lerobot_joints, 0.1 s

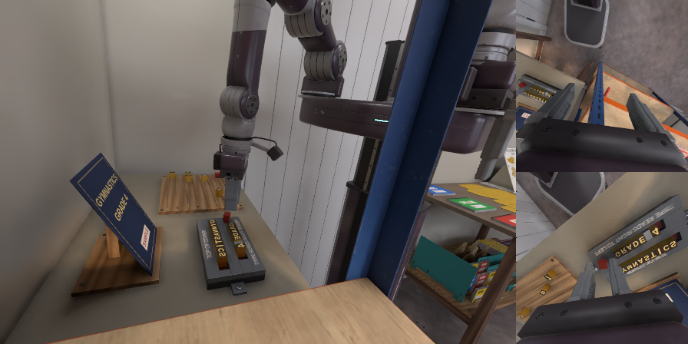R joints -13 59 1 115 0 5 54, 399 -112 929, -1 0 -100, 65 76 -1, 28. L joints 5 6 14 145 0 15 -5, 269 209 1111, 0 0 -100, 0 100 0, 94. Torso joints 869. Base. Camera 672 307 1166, -60 -74 -30, -79 60 11
{"right_j1.pos": -12.8, "right_j2.pos": 59.5, "right_j3.pos": 1.4, "right_j4.pos": 114.5, "right_j5.pos": -0.4, "right_j6.pos": 5.1, "right_j7.pos": 53.9, "right_grip.pos": 30, "left_j1.pos": 5.3, "left_j2.pos": 5.7, "left_j3.pos": 14.5, "left_j4.pos": 144.6, "left_j5.pos": -0.2, "left_j6.pos": 14.9, "left_j7.pos": -5.1, "left_grip.pos": 100, "t1.pos": 868.8, "forward.pos": 0.0, "left.pos": 0.0, "turn_left.pos": 0.0}

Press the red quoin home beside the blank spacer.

{"right_j1.pos": -12.4, "right_j2.pos": 61.6, "right_j3.pos": 1.9, "right_j4.pos": 112.7, "right_j5.pos": 4.2, "right_j6.pos": 4.4, "right_j7.pos": 49.4, "right_grip.pos": 27, "left_j1.pos": 5.3, "left_j2.pos": 5.7, "left_j3.pos": 14.5, "left_j4.pos": 144.6, "left_j5.pos": -0.2, "left_j6.pos": 14.9, "left_j7.pos": -5.1, "left_grip.pos": 100, "t1.pos": 868.8, "forward.pos": 0.0, "left.pos": 0.0, "turn_left.pos": 0.0}
